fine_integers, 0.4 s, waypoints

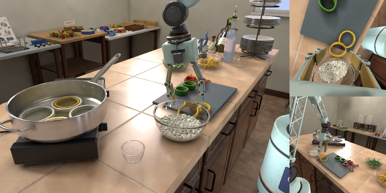R 220 -462 80, -4 19 -98, -27 94 20, 103. Base. Camera 1004 -106 493, -73 -53 -43, -59 81 0
22007,-46184,7988,4339,-30798,-3121,10309,0,0,0

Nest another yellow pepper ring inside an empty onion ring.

21977,-45464,4788,4405,-30568,-2906,10309,-50,1,-1
